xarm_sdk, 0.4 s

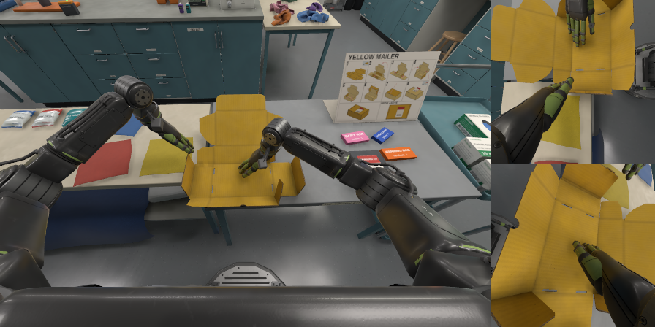R 469 -76 834, -16 -41 -90, 35 83 -44, 32, tips 55 104 74, 27 144 96, 5 158 95, -18 143 100, -40 121 88. L 476 271 947, -33 41 -85, -53 66 53, 28, tips 56 -104 74, 27 -141 100, 4 -153 102, -18 -145 97, -40 -123 85. Base. Head 0 54. Camera 94 0 1429, 59 0 -81, 0 -100 0
right.set_servo_cartesian([468.6, -76.3, 833.6, -154.2, 0.7, 157.2])
right.set_gripper_position(286)
right.move_thumb(55.3, 103.8, 74.1)
right.move_index(26.5, 143.8, 96.4)
right.move_middle(4.5, 158.4, 94.8)
right.move_ring(-17.5, 143.2, 99.9)
right.move_little(-39.5, 120.7, 88.1)
left.set_servo_cartesian([475.6, 270.5, 946.6, 148.3, 0.0, -141.2])
left.set_gripper_position(249)
left.move_thumb(55.8, -103.9, 74.3)
left.move_index(26.6, -140.9, 100.3)
left.move_middle(4.2, -153.1, 102.2)
left.move_ring(-17.8, -144.9, 97.3)
left.move_little(-40.4, -122.6, 84.6)
base.move(0.0, 0.0, 0.0)
head.move(-0.1, 54.1)

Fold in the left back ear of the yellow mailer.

right.set_servo_cartesian([466.2, -78.1, 825.7, -151.1, 0.1, 157.3])
right.set_gripper_position(247)
right.move_thumb(54.7, 104.0, 74.3)
right.move_index(26.4, 144.3, 96.1)
right.move_middle(4.9, 148.9, 106.2)
right.move_ring(-17.4, 142.9, 99.2)
right.move_little(-39.5, 122.9, 84.9)
left.set_servo_cartesian([476.5, 270.8, 946.2, 148.3, 0.0, -141.2])
left.set_gripper_position(171)
left.move_thumb(56.3, -94.9, 80.8)
left.move_index(20.6, -117.4, 116.8)
left.move_middle(3.7, -127.1, 117.2)
left.move_ring(-17.3, -133.9, 105.8)
left.move_little(-39.9, -118.6, 88.6)
base.move(0.0, 0.1, 0.0)
